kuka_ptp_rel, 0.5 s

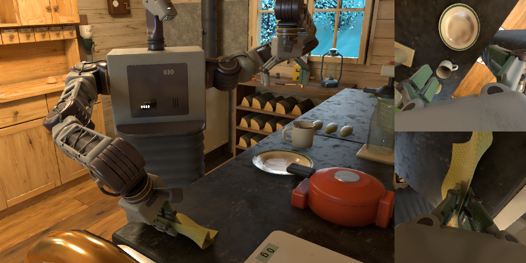R joints 78 3 -60 37 91 -107 -15, 660 4 934, -41 34 -85, 66 -53 -53, 7. L joints 54 114 -18 133 127 -106 33, 288 398 1153, 0 0 -100, 0 -100 0, 112. Torso joints 280. Camera 1309 7 1383, -94 10 -34, 12 99 -3

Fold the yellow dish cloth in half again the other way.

R: PTP_REL {A1 4.79, A2 -4.83, A3 -0.80, A4 -13.66, A5 -1.87, A6 -0.81, A7 -7.85}
R: GRIP(28.3)
L: PTP_REL {A1 0.07, A2 0.04, A3 -0.06, A4 0.01, A5 0.01, A6 0.01, A7 -0.04}
